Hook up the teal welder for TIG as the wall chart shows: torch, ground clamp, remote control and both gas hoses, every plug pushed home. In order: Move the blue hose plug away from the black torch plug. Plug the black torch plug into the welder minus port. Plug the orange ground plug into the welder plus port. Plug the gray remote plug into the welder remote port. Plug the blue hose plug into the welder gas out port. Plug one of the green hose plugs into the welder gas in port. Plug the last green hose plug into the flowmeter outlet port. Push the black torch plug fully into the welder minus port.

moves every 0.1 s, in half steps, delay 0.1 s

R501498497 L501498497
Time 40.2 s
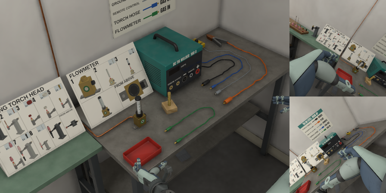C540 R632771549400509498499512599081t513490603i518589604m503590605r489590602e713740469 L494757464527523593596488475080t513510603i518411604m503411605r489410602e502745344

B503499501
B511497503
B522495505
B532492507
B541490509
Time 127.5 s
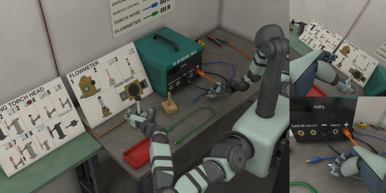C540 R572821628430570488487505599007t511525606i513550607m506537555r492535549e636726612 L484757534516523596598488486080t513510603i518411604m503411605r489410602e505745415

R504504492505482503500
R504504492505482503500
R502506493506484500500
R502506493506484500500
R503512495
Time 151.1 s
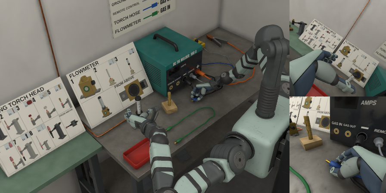C540 R553827629449571451429497570007t514526604i514553604m505537561r491534555e628740616 L484757533516523596598488486080t513510603i518411604m503411605r489410602e505745415

Rt497492501i499503501m500500501
Rt497493501i500499500
hold
R503500501500500500500
Rt497496500r501500499
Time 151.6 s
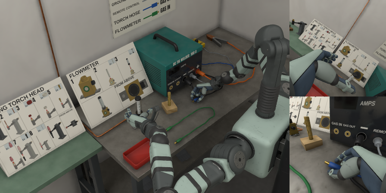C540 R553827629449571451428497570016t513519605i513558606m505537562r491534557e628739616 L484757533516523596598488486080t513510603i518411604m503411605r489410602e505745415

Rt499500500r501500499
Rt501503499
Rt501504499
hold
hold
R506508500497504499500
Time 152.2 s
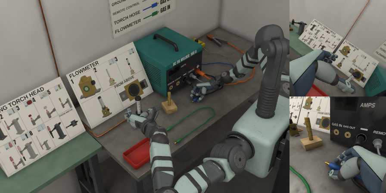C540 R553826629449571451428497570015t512520604i513558605m505537562r492533555e628739616 L484756534516523596598488486080t513510603i518411604m503411605r489410602e505745415

R506510500496508499500r500501500
R509510501
R509510503
R509510503
R508510499
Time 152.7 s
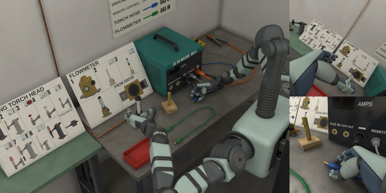C540 R553826630448570452430497572015t512520604i513558605m505537562r491534555e628740616 L484757533516523596598488486080t513510603i518411604m503411605r489410602e505745415

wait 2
Rt500501501i500497500
Rt500504500i500494500
R508508498
Rt500505500i501494500
Rt500504500i501494500
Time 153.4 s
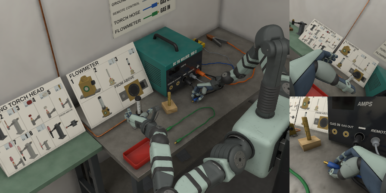C540 R553827630448570452430497572009t513524604i513553606m505537562r491534556e629739616 L484757534516523596598488486080t513510603i518411604m503411605r489410602e505745415

Rt500504500i501494500
Rt500501499i500497499
Rt500509498i501490497m500500499r500500499
Rt501516495i502484494m500500497r500500497
Rt502520494i504481493
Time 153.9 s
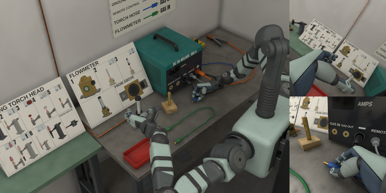C540 R553827630448570452430497572005t513525605i513548606m505537562r491534555e629739616 L484757534516523596598488486080t513510603i518411604m503411605r489410602e505745415

Rm500500497
R506506498m500500497r501500498
R501488491r501500498
R494468481497504499500t502520493i504481492m500500497r501500498
R485454465496510499500r500500498
